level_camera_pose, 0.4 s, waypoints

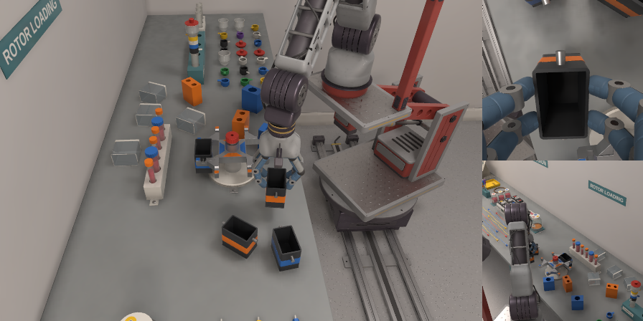R 87 658 649, 0 100 -1, -100 0 10, 42, tips 19 -30 146, 18 29 146, -18 29 146, -18 -29 146. Base. Camera 785, 0 68 73, 100 0 0
R522665412500600499400500510042t500500500i500500500m500500500r500500500 B500500500

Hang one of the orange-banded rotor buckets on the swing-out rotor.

R508652422500600500430500572027t500515496i500478493m500478493r500523493
